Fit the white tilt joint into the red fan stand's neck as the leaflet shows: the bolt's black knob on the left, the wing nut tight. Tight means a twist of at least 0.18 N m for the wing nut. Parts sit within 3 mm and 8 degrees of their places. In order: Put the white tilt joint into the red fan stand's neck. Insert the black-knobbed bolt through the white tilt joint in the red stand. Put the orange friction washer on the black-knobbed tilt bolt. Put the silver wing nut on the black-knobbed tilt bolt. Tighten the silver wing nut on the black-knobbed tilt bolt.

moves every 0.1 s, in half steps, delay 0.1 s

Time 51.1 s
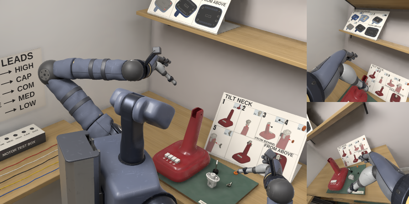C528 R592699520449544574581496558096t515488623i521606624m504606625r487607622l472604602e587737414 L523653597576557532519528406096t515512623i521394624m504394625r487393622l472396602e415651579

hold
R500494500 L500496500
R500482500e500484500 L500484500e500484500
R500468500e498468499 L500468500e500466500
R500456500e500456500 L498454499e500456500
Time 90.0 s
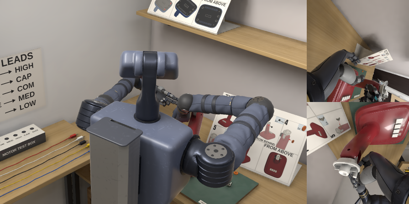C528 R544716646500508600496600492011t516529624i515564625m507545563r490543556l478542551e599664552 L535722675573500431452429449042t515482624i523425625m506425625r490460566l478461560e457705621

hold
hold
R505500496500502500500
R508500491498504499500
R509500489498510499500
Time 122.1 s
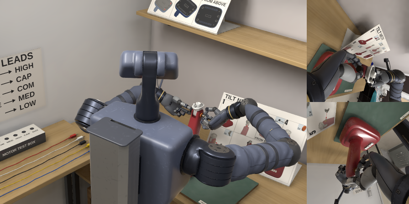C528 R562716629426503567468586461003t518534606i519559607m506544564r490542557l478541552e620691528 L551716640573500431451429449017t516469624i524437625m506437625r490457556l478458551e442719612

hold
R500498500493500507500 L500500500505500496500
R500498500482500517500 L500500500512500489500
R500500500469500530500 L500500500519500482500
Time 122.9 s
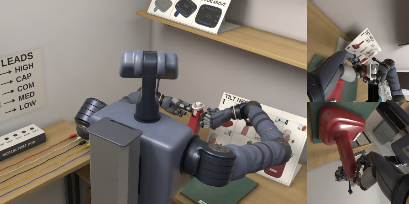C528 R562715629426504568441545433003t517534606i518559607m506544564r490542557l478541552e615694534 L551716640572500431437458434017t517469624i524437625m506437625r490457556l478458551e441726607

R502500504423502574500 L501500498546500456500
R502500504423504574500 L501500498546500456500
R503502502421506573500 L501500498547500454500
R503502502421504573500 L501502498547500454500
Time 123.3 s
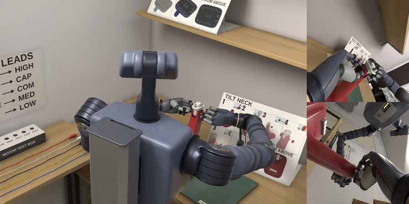C528 R563715630426504567436466431003t517534606i518559607m506544564r490542557l478541552e605703541 L551716640572500431431505428017t517469624i524437625m506437625r490457556l478458551e447736598

R502502504424504572500 L501502498547500454500t499482494
R502504504424504572500e504556450 L501500498546500456500
R502504501421504573500 L501500498546500456500
R502504501421504573500 L503500499547500454500
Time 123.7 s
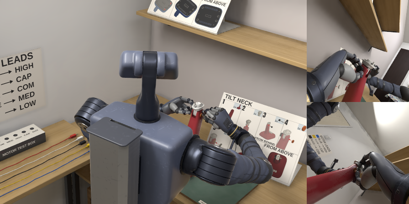C528 R563716630426504567471408472003t518534606i518559607m506544564r490542557l478541552e603715534 L551716640573500431441551437017t516469624i524437625m506437625r490457556l478458551e461741592

R502504501423506574500 L504500498549500455500
R500504500423506574500e515540426 L502500497547500457500
R500504500425504570500 L501500498545502458500
R498504499435502558500 L503498499539502463500
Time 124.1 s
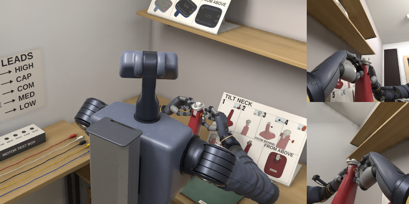C528 R563716630426503567524408531003t517534606i518559607m506544564r490542557l478541552e607726519 L551716640573500432464585462017t516469624i524437625m506437625r490457556l478458551e474738595

R498504499450502544500t501503499i501498499 L503498499530500472500t499486496i499506498m500506498
R497504501467502528500t500501500i500499500 L501500498521500483500t499495499i500502500m500502500
R498502499482502517500t500499500i500501500 L501500498513500492500t500501500i500499500m500499500
Rt500498500i499502500 Lt500502500i500498500m500498500
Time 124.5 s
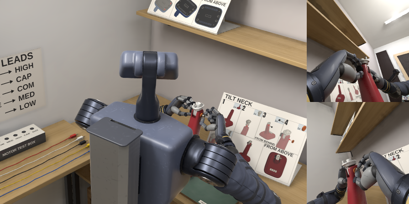C528 R563717630426503567549434557004t517533606i519559607m506544564r490542557l478541552e607731509 L551716640573499432482596480018t516470624i524437625m506437625r490457556l478458551e481730601

R499500502t500496501i499503500 Lt500503500i500497500m500497500
R501500503500500500500t500495501i499504500 Lt500504500i500496500m500496500
Rt499489500i498513500m500499504r500499504l500499502 Lt500504500
Rt499489500i498513500m500499507l501497503 Lt500504500
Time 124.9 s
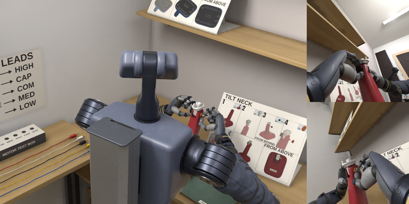C528 R563717630426503567550436558011t517528607i518564607m506544564r490542558l478541552e606732509 L551716640573500432482597481025t516472624i524433625m506433625r490457556l478458551e481729601

Rt500491501m500499507l501498504 Lt500504500
Rt500496500m500500505r500500502l501498503
Rm500500503r500500502l500500502
Rm500500502r500500502l500500502
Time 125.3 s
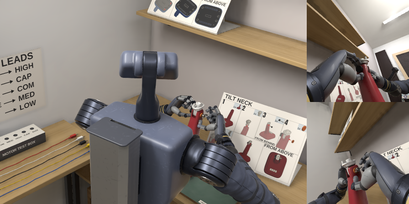C528 R563717630426503567550436558026t517518607i516575607m506543572r490541562l479538556e606732509 L551716640573500432482597481029t516475623i524432625m506432625r490457556l478458551e481729601

Rr500500502
Rr500500502l500500502
Rr500500502
hold
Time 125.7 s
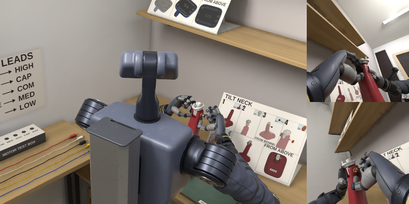C528 R563717630426503567550436558027t517518607i516575607m506543574r490541565l479539559e606732509 L551716640573501432482597481029t516476623i524432625m506432625r490457556l478458551e481729601

Rr500499501 Lt500501501
hold
hold
hold
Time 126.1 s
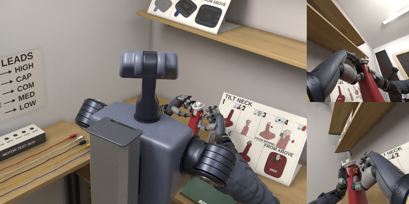C528 R563717630426503567550436558027t517518607i516575607m506543574r490540566l479539559e606732509 L551716640573500432482597481029t516475624i524432625m506432625r490457556l478458551e481729601

hold
hold
hold
hold
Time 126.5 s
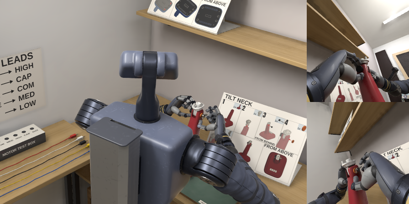C528 R563717630426503567550436558027t517518607i516575607m506543574r490540566l479539559e606732509 L551716640573501432482596481029t516475624i524432625m506432625r490457556l478458551e481729601

hold
hold
hold
hold
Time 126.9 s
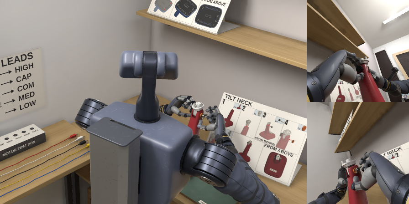C528 R563717630426503567550436558027t517518607i516575607m506543574r490540566l479539559e606732509 L551716640573501432482597481029t516475624i524432625m506432625r490457556l478458551e481729601

Lt499501500
hold
hold
hold
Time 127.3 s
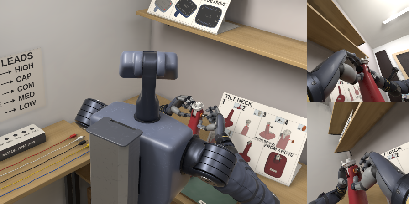C528 R563717630426503567550436558027t517518607i516575607m506543574r490540566l479539559e606732509 L551716640573501432482597481029t516475624i524432625m506432625r490457556l478458551e481729601

hold
hold
Lt500500499
hold
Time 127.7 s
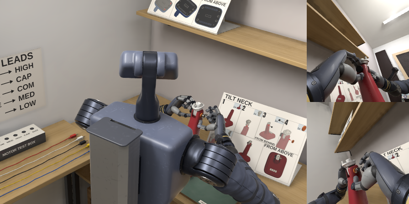C528 R563717630426503567550436558027t517518607i516575607m506543574r490540566l479539559e606732509 L551716640573501432482596481029t516475624i524432625m506432625r490457556l478458551e481729601

hold
R501500498514500485500 L500500500487500513500
R501498498534500470500 L500498500471500526500
R500498500552498453500 L500500500455500542500t500500501m500499500r500501501l500500501e446550462
R498498499566498440500 L499500502442500555500r500502502l500502502
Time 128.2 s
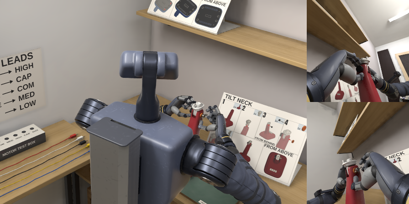C528 R563717630426503568542424549027t517518607i516575607m506543574r490540566l479539559e607730511 L552716640573500431472592471029t516475623i524432625m506432625r490457556l478458551e479733598

R498498499570498434500 L497500501437500559500
R498498499570498434500 L498498499437498559500i500499500r500502503l501501504
R500496500572496435500 L500498500436498561500t499501500m500499500r500501506l501501503
R498498499573496433500 L500500500436500561500i500499500e409480526
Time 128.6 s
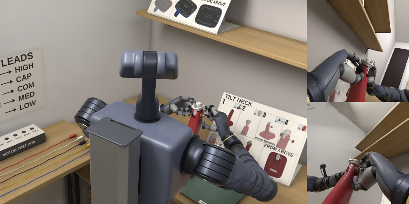C528 R563716630427503568499400502027t517518607i516575607m506543574r490540566l479539559e606723523 L551716640572501431441551438029t516475624i524432625m506431625r490459558l478460553e463741592

R498498499571498432500 L499500502437500559500i500499500r500501503l500500502
R498498499570498434500 L499500502436498561500r500500502l500500502
R499496497572498435500 L500498500438498562500r500500502
R499496497570498434500 L500498500438500562500r500500502l500500502
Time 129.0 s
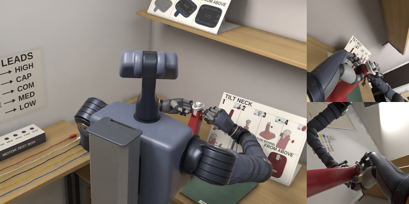C528 R563716630427502568453426452027t517518607i516575607m506543574r490540566l479539559e603713536 L552716640572500431432488428031t515476624i524430625m506430625r490460563l478461557e445733600

R501498498571498432500 L499498502436500561500r500500502
R501498498571498432500e534448496 L500500500436500561500l501500502
R499500497570500434500 L500500500438500562500
R499500497570500434500 L502498501438500562500
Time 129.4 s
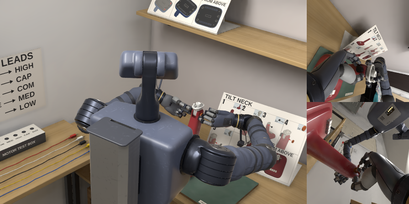C528 R563716629427501568432492427027t516518607i516575607m506543574r490540566l479539559e607703539 L551716640573500431451429449031t515476624i524430625m506430625r490460566l478461559e442719612

R501500496570498434500 L502498501438500562500
R501500496568498432500t500505500i500496501 L503500499439500560500t500497500i500503500m500504500
R501500498566500436500t501512500i501489501 L501498498441500557500i500504500
R499500497563500441500i501488501 L500498500444502552500t500497500m500505500
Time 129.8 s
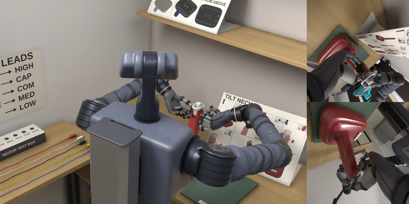C528 R563716629427501569446561442025t516519607i516575607m506543574r490540566l479539559e617695531 L551716640573500432492401491030t515476624i524431625m506430625r490460566l479461559e453708620

R499500497551500452500i502489500 L500500500455502542500t500497500i500504500m500505500
R501500498538500465500t500503499 L501500498466500533500i500504500m500505500
R501498498522500478500t500504499 L501500498478500522500t500497500i500504500
R500498500512502489500t500500499i500498499 L502500501489500509500t500501500i500499500m500501500
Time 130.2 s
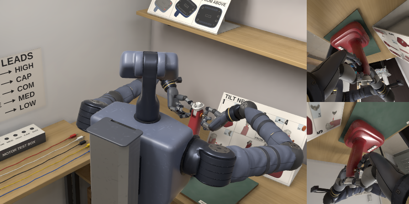C528 R563716628427500569475593474007t517530607i518561608m507543574r490540566l479539559e622692524 L551716640573500431524406526021t515472624i524436625m506436625r490460566l479461559e467700622

R498500499500502500500t500500498i500494497m500500499r500500498l500501499 L501500498500500500500t501491498i499503499m500504498r500500499l500500499
R498502499488500511500t501505497i502490495m500500497r500500497l501501498 L501498498511500491500t502482495i498507498m500509496r500500497l500500497
R500500500475500524500t501510495i503486493m500500497r500500497l501501497 L500498500524500478500t502476492i498511497m499511495
R502498501460500539500t501508497i502489495m500500497r500500497e484506525 L500500500535500465500t502478493m499511495r500500497l501500497e447520496
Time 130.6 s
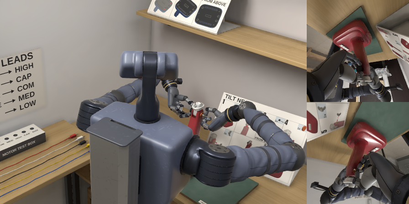C528 R563716628428500569476594475004t517531605i519557606m507543572r490540564l479539558e623692524 L551716640573500431526407527018t516470624i523437625m506437625r490460565l479461558e467700622

R501498503445500555500t501507497i502489495m500500497r500500497l500500498 L500502500548500453500t500485495i499509497m500510496r500500497l501499498
R498498503433500566500t501504498i502490496m500500497r500500497l500500498 L500500500560500441500t499486496r500500497l501499498
R499498504427500571500t501501498i501492496m500500497r500500497l500500498 L500500500565500437500t499485495r500500497l500500498
R499498504426500573500t501500499i501493497m500500497r500500497l500501498 L500500500566500436500t499484495m500509497r500500497l500500498
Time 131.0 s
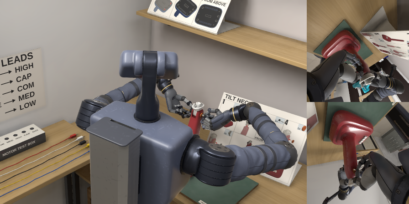C528 R563716628428500569446562443002t517533606i519557608m507543568r490540561l479540555e618695530 L551716640573500431493401492017t517470624i524438625m506438625r490460561l479460555e454707620

R499498504424500575500t500499499i500495497m500500497r500501498l500501498 L501500498565500435500t499481493i499509497m500510496l500500498
R501500503426500576500t500498499i500496498m500501499 L501500498565500435500t500479493i498510497m499511496r500499498l500499498
R502500504427502574500t500498500m500501501r499502501l500500501 L503498499565500435500t499481494i498509498m500510496e476562453
R502500504426502573500i500497499m500500503r499501502 L503500499565500435500t500479492i498510497m500511495r499499498
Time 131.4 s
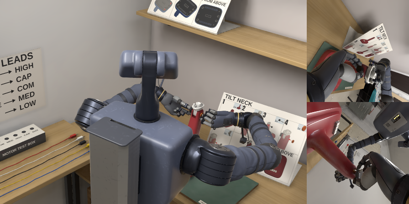C528 R563716628428500569431488428004t517531606i519557608m507543565r490541558l479541553e608703538 L551716640572500431450431448016t516470624i524438625m506438625r491460558l479460552e442719612

R502500504426500573500t501501500i501496499l500499502 L501500498566500436500t500477492m500512495r499499499l500499499
R502502504426500573500t501504499i501495498m500501500r500501500l501500500 L501500498566500436500t500478492
R503502502426502573500m500501498r500501498l500501498e503554456 L501502498565500435500m499511495r500498499
R503504502424502575500t501502499m500500497 L502502497565500435500
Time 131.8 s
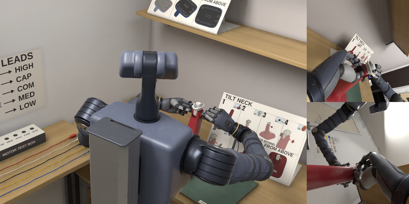C528 R563715629427501569456422455004t517531606i519556608m507544567r490542560l478540554e604715534 L551716640572501431431494428016t516470624i524438625m506438625r490459557l478459551e445734600

R503504502424502575500t500500499i500496498m500500498 L502502497565502435500t499479493m500511496
R502504501426502573500t500499499m499500500l501499501 L504502498565502435500
R502506501426500573500t500498499i500497498m500500502r500499502l501499502 L504502498565502435500
R503506499428500573500t501499500m500500503r500499503l501499502 L502502497563502436500t499480493i498509497m500510496
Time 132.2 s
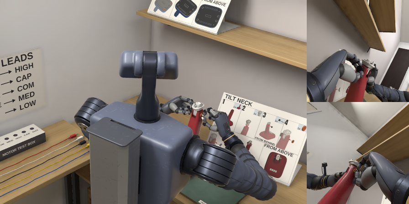C528 R563716629428501569507401508004t517531606i518556608m506544565r490542558l478541552e606725521 L551716640573501432444559441016t516470624i524438625m506438625r490457556l478458551e464740593

R501508498438502562500m500500504r500499503l500499502e500530445 L502502497555502445500t498481494
R498506499450500546500i500498499m500500502l500500501e496524459 L504500498545502458500t499486496i499506498m500507497
R498504499466500530500t500500499i500499500m500500499r500500499l500500499 L502498497530502472500t500495499i500502499m500503499
R498504499481500518500i500501500 L502498497517504485500t500501500i500499500m500499500
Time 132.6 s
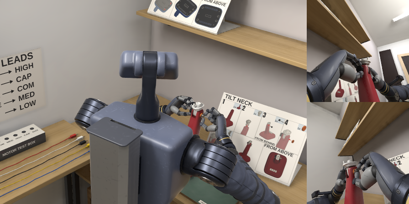C528 R564716629427500569547427549005t518530606i519556608m506544569r490541561l478540555e606731510 L551716640573500432476593473017t516470624i523438625m506438625r490457556l478458551e479732599

R498504499492500509500t500498500i500502500m500500498 L502500497507504493500t500502500i500498500m500498500
Rt499496500i499503500 Lt500503500i500497500m500497500
Rt499495501i499504500 Lt500504500i500497500m500496500
Rt499489501i498517499m500500503r500500502l500500502 Lt499506500i500495500m500494500r500500503l500500503
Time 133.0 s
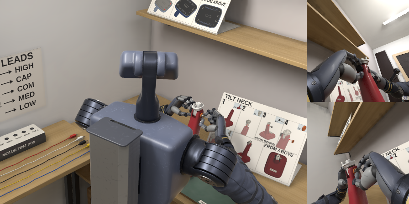C528 R564717629427500569553436556009t517528606i518559608m506544566r490541560l478540554e605734507 L551716640573499431483597481022t516472624i524435625m506435626r490457556l478458551e482728602

R500498500t499490502i498517500m500500506l501499503 Lt499507500r500501504l500501503
Rt500494500i499512500m500500506l501498503 Lt498506500r500502507l501502506
Rt500499500i500503500m500500504r500500502l501499503 Lm501499500r500501504l500501504
Rm500500502r500500502 Lt499503501r500499503l500500503
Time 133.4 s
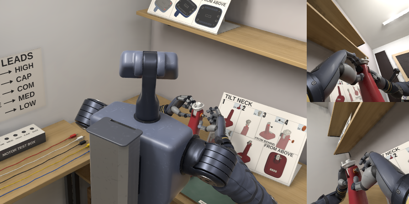C528 R564717629427500569553436556028t516517607i516576608m506544572r490541562l479539556e605734507 L551716640572500431482597481033t516478624i524430625m506430626r490459561l478460555e482728602

Rr500500502 Lt499502501r500500502l500500502
Rm500500501r500500502l500500501
hold
R500500500507500493500l500501501 L501500498493500507500t499501500r500501501l500500501
